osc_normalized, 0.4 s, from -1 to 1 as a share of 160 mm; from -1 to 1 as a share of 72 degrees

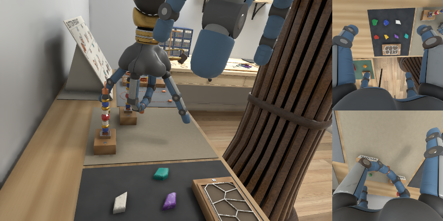R 686 -45 72, 0 0 -100, 79 61 0, 0, tips 0 -8 162, 129 0 171, 0 8 162, -124 0 173. L 752 279 292, 11 -4 -99, 38 -92 8, 195, tips 0 110 179, 110 0 179, 0 -110 179, -110 0 179. Camera 952 411 319, -55 -72 -42, -82 56 12

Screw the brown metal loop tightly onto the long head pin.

[0.002, -0.022, 0.416, -0.004, -0.001, -0.219, 1.00, 0.000, 0.000, 0.000, -0.032, 0.000, 0.014, 0.000, 0.000, 0.000, 0.036, 0.000, 0.017, 0.000, 0.000, 0.000, 0.000, 0.000, 0.000, -1.00, 0.000, 0.000, 0.000, 0.000, 0.000, 0.000, 0.000, 0.000, 0.000, 0.000, 0.000, 0.000]
